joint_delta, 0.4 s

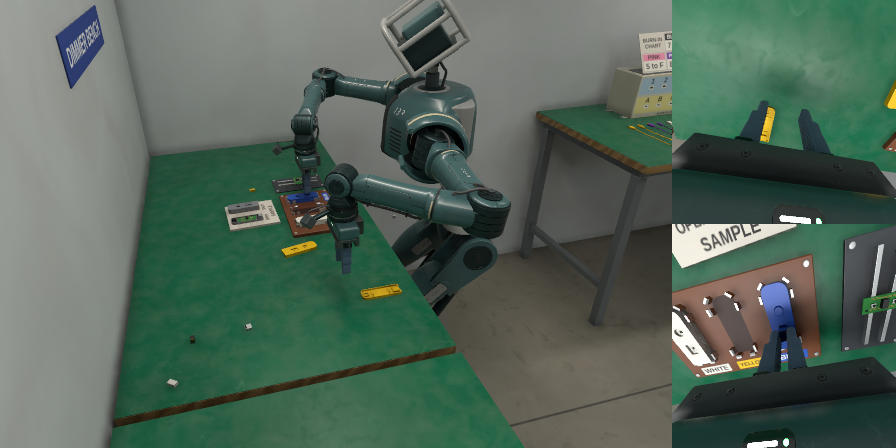R joints 97 20 -100 105 -86 81 68, 398 -23 853, 1 0 -100, 28 -96 0, 10. L joints 99 106 -93 126 -89 96 36, 275 449 891, 0 0 -100, 28 -96 0, 44. Torso joints 300. Base. Camera 248 1426 1560, 4 -86 -50, -100 -3 -2

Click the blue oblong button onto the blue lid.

R492499494499491494501496 B500500500
